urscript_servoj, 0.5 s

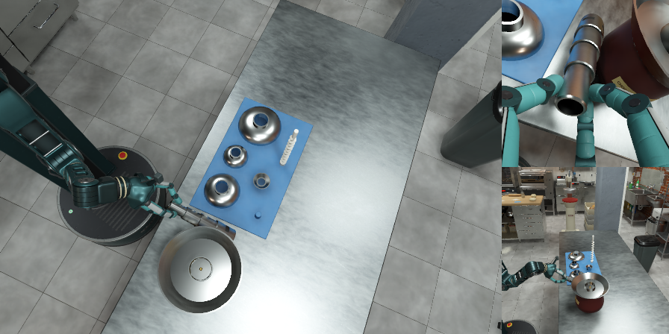R joints 10 9 125 53 -97 76, 535 50 1016, 74 13 -66, 18 -98 1, 21, tips 0 -35 154, 10 6 154, -9 5 153. Torso joints 712. Base. Camera 802 -28 2019, -15 31 -94, 82 58 6
servoj([0.1670, 0.1494, 2.1781, 0.9321, -1.6852, 1.3288])
rq_move(219)
set_thumb([0.000, -0.035, 0.154])
set_index([0.010, 0.006, 0.154])
set_middle([-0.009, 0.005, 0.153])
set_torso([0.712])
set_base([0.000, 0.000, 0.0000])

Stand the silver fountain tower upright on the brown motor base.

servoj([0.1640, 0.1599, 2.1926, 0.9355, -1.6891, 1.3539])
rq_move(244)
set_thumb([0.000, -0.008, 0.144])
set_index([-0.002, -0.001, 0.148])
set_middle([0.001, -0.001, 0.147])
set_base([0.000, 0.000, 0.0001])
